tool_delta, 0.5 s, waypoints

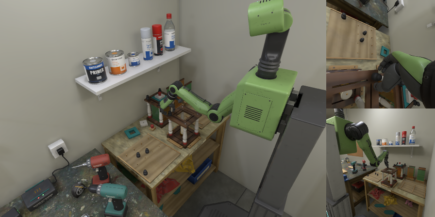R 2 821 1102, 26 90 34, -95 30 -8, 41, tips 15 19 124, 23 75 125, 7 75 126, -10 40 66. Base. Camera 1067, -3 58 81, 100 5 0

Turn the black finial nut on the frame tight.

R502498494504466418501t500500500m500500500r500500500 B500500500
